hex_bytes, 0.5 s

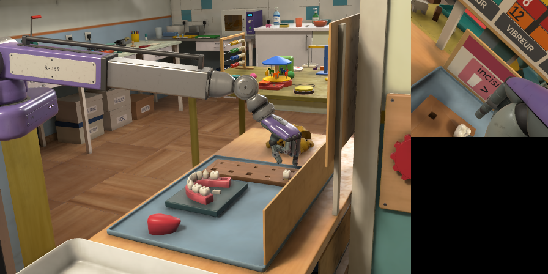R 204 463 1242, 0 100 0, 89 0 -45, 13, tips 15 25 122, 15 70 123, 6 36 87, -8 31 78, -18 32 70. Base. Camera 539, -1 30 95, 100 5 0

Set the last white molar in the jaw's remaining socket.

8027F88AF800800800DE680180C8008007E17FF800800800800800800800800800800800800
